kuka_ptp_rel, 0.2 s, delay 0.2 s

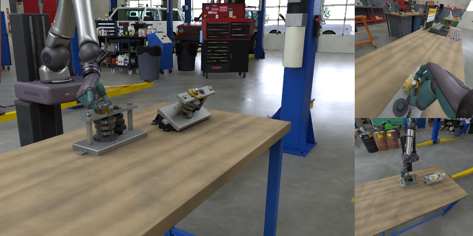R joints -12 25 -32 124 52 -12 20, 516 -172 979, 49 11 -86, 23 -97 1, 13, tips 18 27 107, 18 64 108, 6 45 62, -11 43 56, -22 42 50. Torso joints 700. Base. Camera 1326 -940 1256, -54 80 -27, 83 56 0

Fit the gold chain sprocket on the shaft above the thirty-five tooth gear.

GRIP(14.1)
SET_thumb({thumb_x 0.0, thumb_y -12.0, thumb_z 4.0})
SET_index({index_x -1.8, index_y 12.0, index_z 4.1})
